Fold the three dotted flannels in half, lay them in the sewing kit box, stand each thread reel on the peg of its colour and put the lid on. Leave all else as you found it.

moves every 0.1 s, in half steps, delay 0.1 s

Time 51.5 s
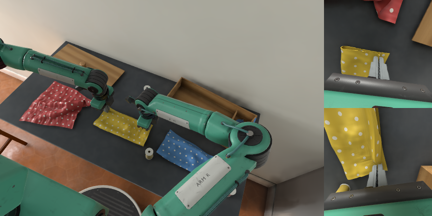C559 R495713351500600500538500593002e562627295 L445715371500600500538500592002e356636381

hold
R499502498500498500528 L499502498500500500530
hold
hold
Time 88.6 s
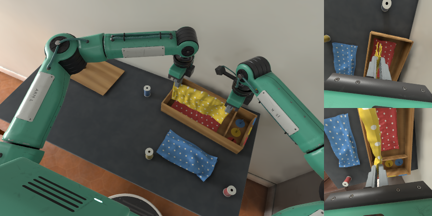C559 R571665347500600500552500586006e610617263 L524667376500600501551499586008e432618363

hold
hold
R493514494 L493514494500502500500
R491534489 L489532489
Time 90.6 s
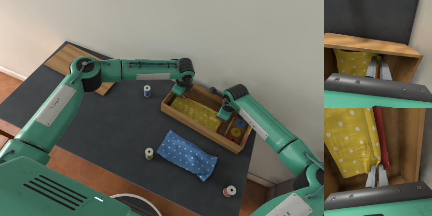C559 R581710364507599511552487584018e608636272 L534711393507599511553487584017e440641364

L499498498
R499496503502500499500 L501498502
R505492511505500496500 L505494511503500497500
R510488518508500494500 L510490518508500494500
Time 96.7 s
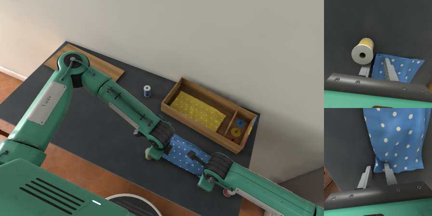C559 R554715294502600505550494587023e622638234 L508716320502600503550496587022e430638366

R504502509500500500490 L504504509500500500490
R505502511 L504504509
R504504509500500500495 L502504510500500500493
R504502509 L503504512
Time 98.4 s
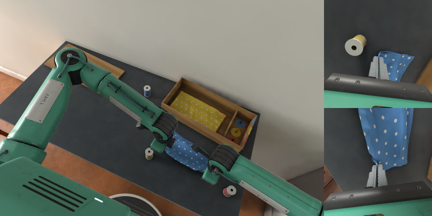C559 R556703298502600505550494587002e622634233 L510704324502600503549497587002e429632366

R497394499 L497394499e490444496
R498394501e495456493 L497392499e490438491
R500398504e493456499 L499398503e490444491
R503410518e493464509 L503410518
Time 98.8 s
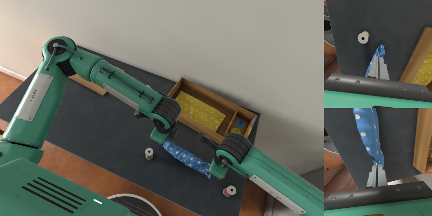C559 R556680298502600505550495587002e621625231 L510681324502600503549497587002e427619365

R507430538e491470525 L509430537498502501500
R516456565498502501500 L516456565
R521476587498502501500 L523476586
R525488596496502502500 L527486597500502500500
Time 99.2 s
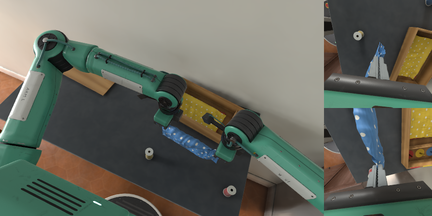C559 R559669311502600503550496586002e618620239 L514670338501600502550498587002e425617364

R524490598e481488569 L528488599500504500500e509506501
R524490598500502500500e479488569 L527488597e514504498
R525490596499502498500e475492571 L527488597500502500500e523506497
R524492594498502501500e475496569 L527490595498502501500e528510495
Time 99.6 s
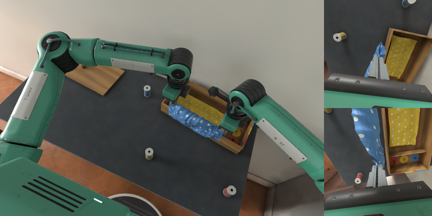C559 R565666333501600501552499586002e614618254 L521668360501600500552499585002e427618364

R521492587 L524492588e530508494
R516494565500502500500 L516494565
R510496539 L510494539502502499500
R502496516 L504494516
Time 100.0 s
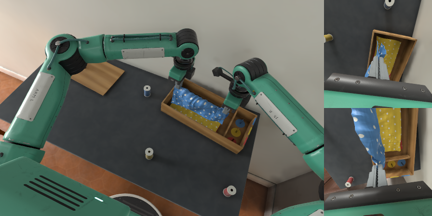C559 R569665348500600500553500585002e610617264 L525667375500600499553500585002e432619363

hold
hold
hold
hold
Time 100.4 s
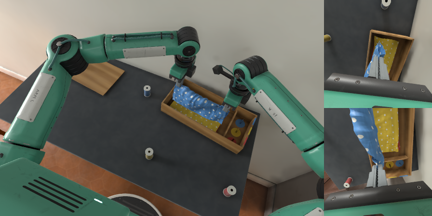C559 R569665348500600500553500585002e609617264 L525666375501600500553500585002e433619363

hold
hold
hold
hold
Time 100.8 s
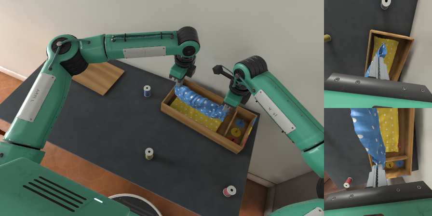C559 R569665348500600500553500585002e609617264 L525667375501600500553500585002e433619363

R496512495 L493514494
R494532490 L491534489
R489554485 L488556481498498501500
R489568485 L489568479
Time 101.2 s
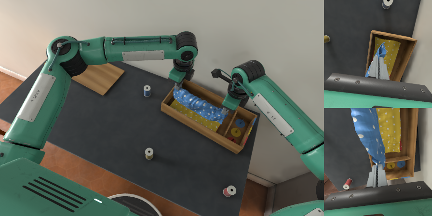C559 R569672346500600500553500585002e611621263 L524674373500600500552500585002e431623364

R496568495502498499500 L494570492502498499500e499534507
R506564510 L504564509504498498500e503528503
R515558526505500496500 L513558525506500498500e515530500
R520556537507500495500 L522556536505500496500e521534498
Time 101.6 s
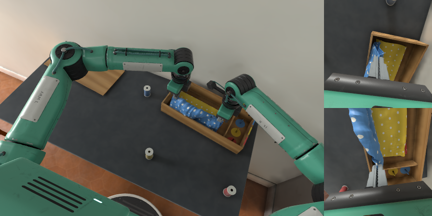C559 R570687349502600502552498585002e611627265 L525688375501600502552498586002e431629365

R521552541507500497500 L524552542507500495500e524532496
R521552541507500497500 L523552540507500495500
R523550540507500495500 L523552540507500495500
R522552538507500495500 L523550540507500495500
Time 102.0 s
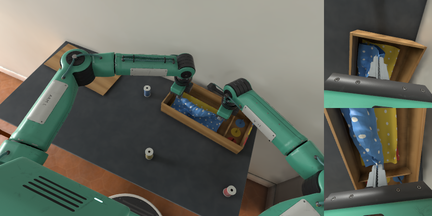C559 R576699358504600506552493585002e610632269 L531701384504600506551493585002e437636365

R520548537507500497500e488522524 L520548537507500497500
R518542532507500495510e488516522 L518542532507500497510
R510526520505500496505 L511526521505500496505
R504512509504500498505 L504512509503500497506
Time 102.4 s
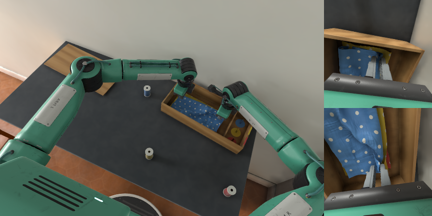C559 R580709365507599510551488585012e608636273 L535710391506599510551488585004e441642363

hold
hold
R498498501 L498498501
R500496504 L500498504
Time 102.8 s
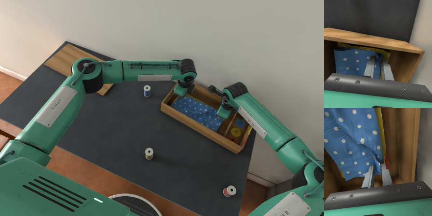C559 R580709366507599511551487585018e608636273 L535710391507599511551487585016e441642363

R505494511503500497500 L505494511504500498500
R510490520508500494500 L510488518508500494500
R511480521508500494500 L510480520508500494500
R510470518507500495500 L510472518507500495500
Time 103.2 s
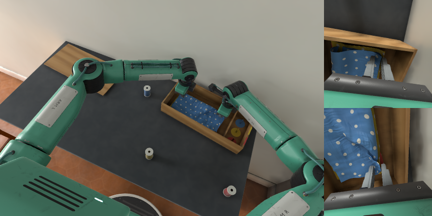C559 R583707369510598515551482584018e607636274 L537708395509598515551482584016e443642363

R504468509 L504470509
R499474503 L499472503502500499500e507484497
R497484499 L497482499
hold
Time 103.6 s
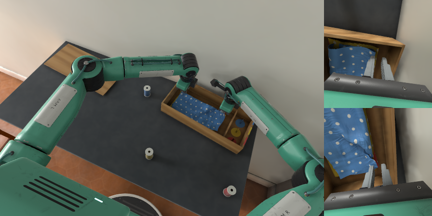C559 R583702371511598517551480584018e607634274 L538703396510598517551480584016e443638362

R497496499
hold
R497496497 L495496498
R495488493 L492488492
R490478487 L490480487
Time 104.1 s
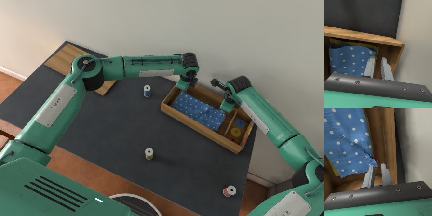C559 R583701370511598517551480584018e607633273 L538703396510598517550480584016e442638363

R483468475498500501500 L483468475496500502500
R476462462493500505513 L476460464493500505513
R468462450487500510500 L470464454486500508500
R465470443479500513500e502486495 L466472449479500513500
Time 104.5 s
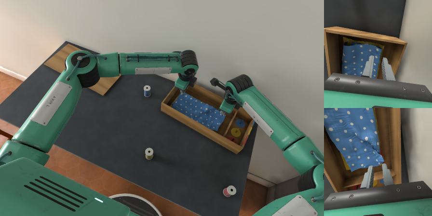C559 R578694363507599512551486585031e609630270 L534696389507599512551486585029e438634364

R471480451479500511500e498486501 L471480456479500513500
R477486466484500509500e497492503 L480486467484500509500
R486492482e498504505 L488494481492500506500
Re498504505
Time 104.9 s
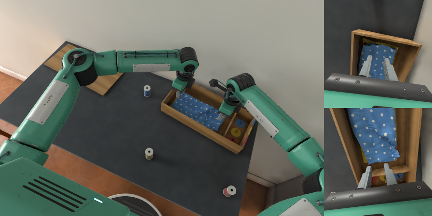C559 R574691355500600501552499585031e609628269 L530693382500600500552500586029e438633364

hold
hold
R499496481500494500500 L481496506499494498500
R500496459500486500500 L460494514499486498500
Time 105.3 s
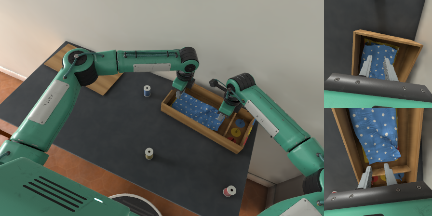C559 R574691354500600501550499586031e610628268 L528693382500600500550500587029e437633364

R501494430500478500500 L434492523500478500500
R501494409500470500505 L415492529500470500500e429494517
R503494397498466501500 L404492534500466500500e415490514
R503494393498464501500 L402492535500464500505e418492511
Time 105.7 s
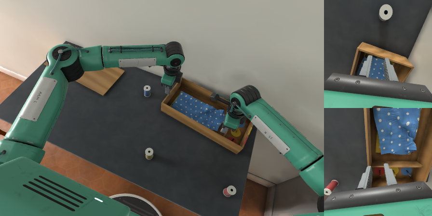C559 R575690336500600501532499595031e617629252 L512691389500600500531500595029e420631368

R503496393500464500500 L401492537500464500500
R505496392500464500510 L401492537500464500500
R503494393498464501500 L400492535500464500500
R503494393498464501505 L400492535500464500500e420498495
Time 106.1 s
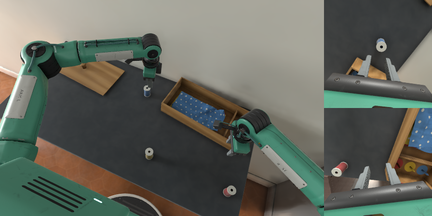C559 R576690315500600501508499600041e621631236 L493690396500600500507500600034e406631369

R503496393498464501500 L401492537500464500500e427492491
R505496392497464499500 L402492536500464500504
R505494398497466499500 L401492537500464500500
R502494412498470501500 L401492537500464500500
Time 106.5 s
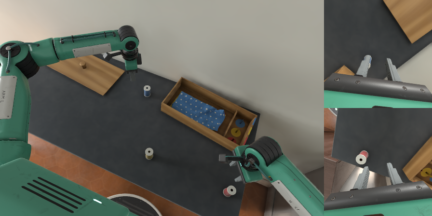C559 R577689292500600500481500598046e622635213 L472689404500600500480500598038e388630367

R501496439498478501500 L401492537500464500500e438498482
R501498465500488500500 L402494536500466500500e442496481
L402494536500466500500e444502480
L402494536500464500507e445504477
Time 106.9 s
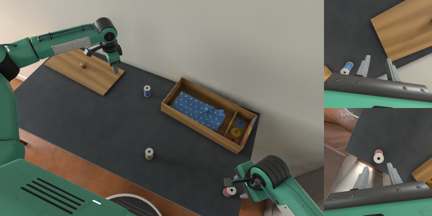C559 R578689281500600500468500595046e620638198 L448687413501600500451500587038e369630361

L402492536500464500500e452502479
L402490535500464500500e457500479
L402490535500464500500
L402492535500464500500
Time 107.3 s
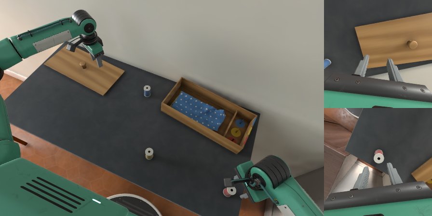C559 R578689281500600500468500595046e620638198 L426686421501600500429500571045e359631356

L404494536500464500500
L410494533500468500500
L430494525501476502500e485496489
L452494516501482502500
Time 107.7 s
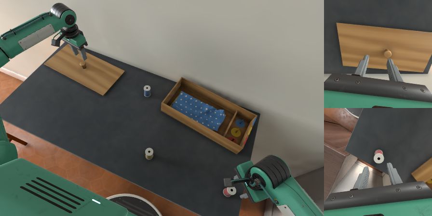C559 R577689281500600500468500595046e620638198 L407685429501600500415500552045e352631352

L479494507
L494498500500498500500
L501498497
hold
hold
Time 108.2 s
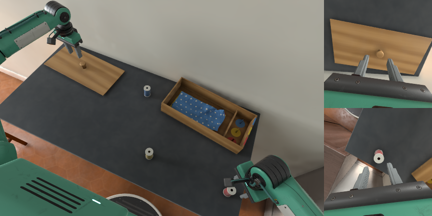C559 R577689281500600500468500595046e620638198 L405684430500600500413500549045e352631352

hold
R501500497 L501498497
hold
R501498497 L501498497
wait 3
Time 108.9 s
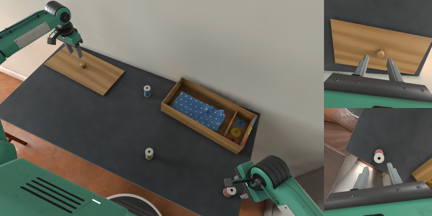C559 R578689281500600500468500595046e620638198 L405684430500600500413500549045e352631352

R495516498
R493536499
R491550499
R492558501
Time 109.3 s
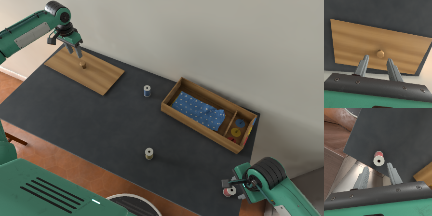C559 R577696281500600500468500595046e620639199 L405684430500600500413500549045e352631352

R494552500
R497538499500500500488e499498509
R498522496
R499508498500500500487
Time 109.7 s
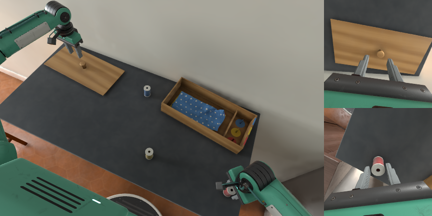C559 R576705282500600500468500595034e620640200 L405684430500600500413500549045e352631352

hold
hold
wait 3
R501486502500498500500
R505472511500496500500
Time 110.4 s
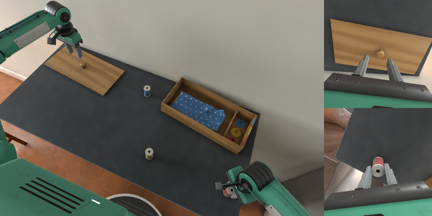C559 R576705282500600499468501595031e620640201 L405684430500600500413500549045e352631352

R511462537500488500500
R515460563500478500500
R521462587500470500500
R525468600503466501500e505472589
